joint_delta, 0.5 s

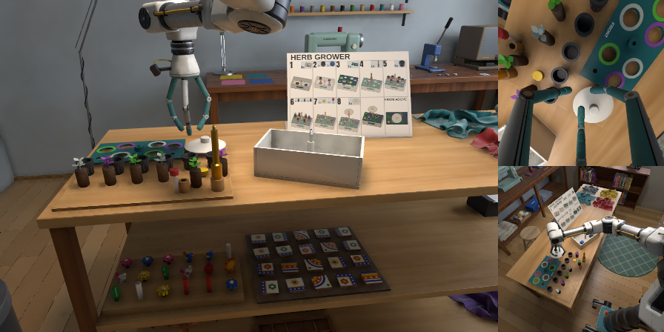R joints 63 33 -72 77 68 -87 42, 659 -235 103, -1 0 -100, 100 -2 -1, 43, tips 0 -28 199, 24 14 199, -24 14 199. Torso joints 506. Base. Camera -301 -303 408, 91 -9 -41, -11 -99 -2

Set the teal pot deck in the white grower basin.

R519286489261456532655500t500500500i500500501m500500500
